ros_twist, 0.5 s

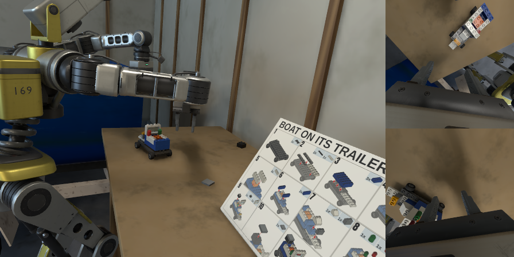R 491 -221 102, 0 0 -100, 57 -82 0, 54. L 414 -26 242, 0 0 -100, -97 -25 0, 76. Base. Camera -380 -902 419, 77 57 -27, 61 -79 9

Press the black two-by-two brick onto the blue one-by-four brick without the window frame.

right_twist: {linear: {x: 0.000, y: -0.001, z: 0.000}, angular: {x: 0.00, y: 0.00, z: 0.00}}
right_gripper: {position: 0.054}
left_twist: {linear: {x: 0.000, y: 0.000, z: 0.000}, angular: {x: 0.00, y: 0.00, z: 0.00}}
left_gripper: {position: 0.076}
cmd_vel: {linear: {x: 0.011, y: 0.000}, angular: {z: 0.373}}
